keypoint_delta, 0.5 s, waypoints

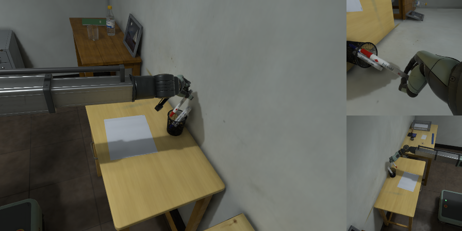R 140 495 745, 80 53 26, -32 1 95, 2, tips 18 33 106, 18 57 108, 7 44 63, -10 43 56. Camera 731, 9 64 77, 99 -13 0

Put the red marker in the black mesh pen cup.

R507513518511478506515478498t500505497i501493497m500500500r500500500
